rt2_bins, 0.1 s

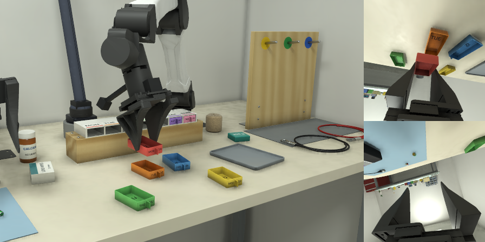R 361 -298 103, 88 9 -48, -4 99 10, 75. L 368 -8 76, 43 7 -90, -11 99 3, 39. Camera 1088 -423 328, -79 56 -24, 57 82 2

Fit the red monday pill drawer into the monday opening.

0 128 128 128 128 128 128 0 114 120 130 127 131 125 156
